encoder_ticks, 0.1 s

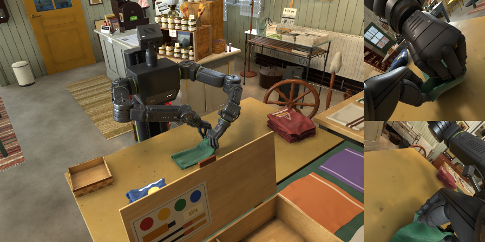R joints 96 23 -104 97 107 -41 -21, 473 62 71, 0 3 -100, 7 100 3, 0, tips 11 31 105, 18 42 105, 2 44 108, -10 38 102, -23 40 92. L joints 80 32 -82 78 110 -64 -51, 561 59 63, 0 -2 -100, -1 100 -2, 0, tips 13 -31 105, 18 -43 106, 3 -44 107, -10 -38 103, -23 -40 92. Torso joints 625. Base. Camera 1469 -597 888, -76 40 -52, 51 86 -8
3135,2310,865,3147,3265,1586,1812,0,11,31,105,18,42,105,2,44,108,-10,38,102,-23,40,92,2959,2408,1112,2932,3294,1324,1473,0,13,-31,105,18,-43,106,3,-44,107,-10,-38,103,-23,-40,92,625,0,0,2048

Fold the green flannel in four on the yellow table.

3135,2310,865,3147,3265,1586,1812,0,19,74,77,14,17,90,5,27,98,-10,38,102,-23,40,92,2981,2392,1101,2929,3277,1306,1501,0,19,-73,78,15,-18,92,5,-29,98,-10,-38,103,-23,-40,91,625,0,0,2048
